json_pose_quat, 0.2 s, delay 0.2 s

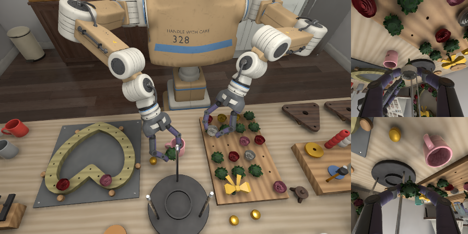R 577 -148 120, 46 32 -83, -57 82 0, 30, tips 0 -23 145, 0 23 146. L 515 2 140, 36 -44 -83, 77 64 0, 30, tips 0 23 145, 0 -24 146. Base. Camera 847 -156 655, -62 5 -79, 10 99 -1
{"right": {"position": [0.577, -0.148, 0.120], "rotation": [0.282, -0.287, 0.911, 0.088], "gripper": 0.030, "thumb": [0.000, -0.023, 0.145], "index": [0.000, 0.023, 0.146]}, "left": {"position": [0.515, 0.002, 0.140], "rotation": [0.267, 0.405, 0.865, -0.127], "gripper": 0.030, "thumb": [0.000, 0.023, 0.145], "index": [0.000, -0.024, 0.146]}, "base": [0.000, 0.000, 0.000]}

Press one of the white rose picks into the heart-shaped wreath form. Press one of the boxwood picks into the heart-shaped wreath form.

{"right": {"position": [0.577, -0.149, 0.120], "rotation": [0.282, -0.287, 0.911, 0.089], "gripper": 0.015, "thumb": [0.000, 0.007, 0.131], "index": [0.000, -0.021, 0.121]}, "left": {"position": [0.516, 0.001, 0.140], "gripper": 0.015, "thumb": [0.000, -0.006, 0.131], "index": [0.000, 0.020, 0.122]}, "base": [0.004, -0.105, -0.006]}
